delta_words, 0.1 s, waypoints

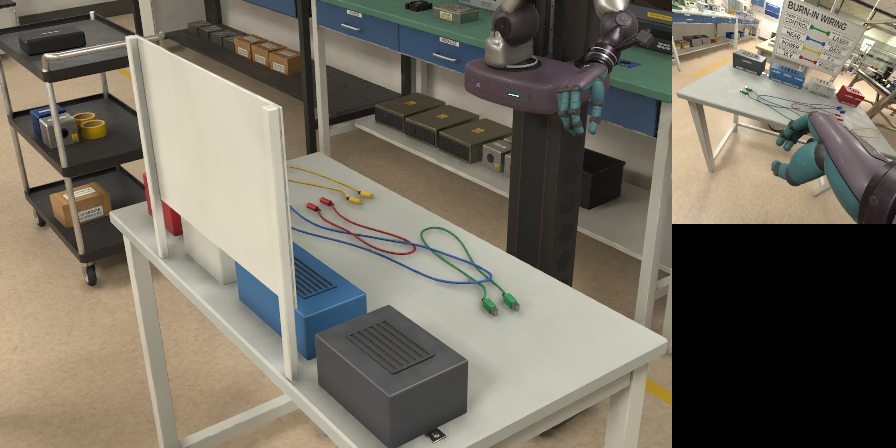R 478 646 1688, 1 92 -39, -90 -16 -41, 23, tips 15 28 125, 24 66 125, 6 66 125, -10 40 66, -22 40 60. Base. Camera 825, -2 45 89, 100 5 0

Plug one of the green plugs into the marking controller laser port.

R right 1 up 1 away 1 tipaway 0t500500500m500500500r500500500l500500500 B506504499
